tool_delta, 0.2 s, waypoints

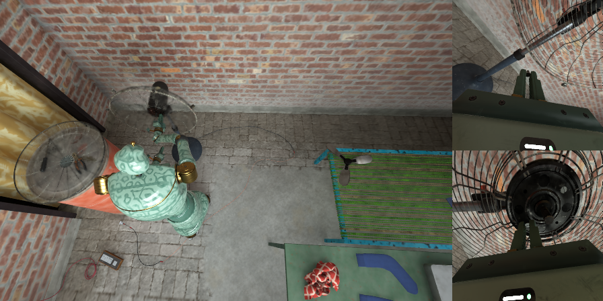R -594 1363 924, 2 -2 100, -18 -98 -2, 9. L -656 1638 754, 13 25 96, 74 -67 7, 9. Base. Camera 2359, -4 91 40, 100 4 0

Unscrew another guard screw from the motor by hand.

R500501501500500495491 L500500500500500500491 B500500500
